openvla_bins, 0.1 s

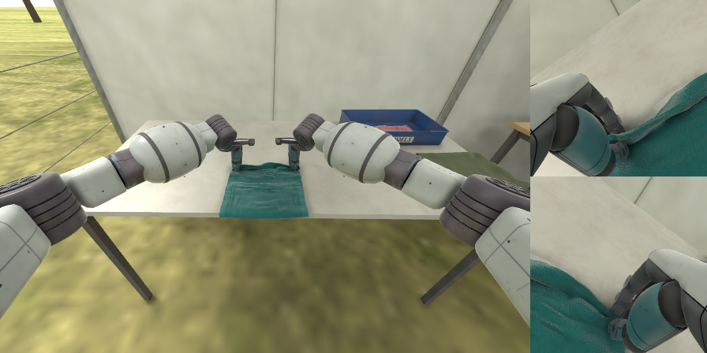R 121 -42 902, 0 78 62, 1 -62 78, 2, tips 23 51 151, 30 75 155, 6 72 153. L -118 -40 901, 1 78 63, 0 63 -78, 2, tips 23 -52 150, 29 -75 153, 6 -74 153. Base. Head 0 39. Camera 555, 0 -78 -63

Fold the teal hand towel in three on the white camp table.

128 127 126 128 128 128 0 128 128 128 128 128 128 128 128 128 128 127 126 128 128 128 0 128 128 128 128 128 128 128 128 128 128 128 128 128 128
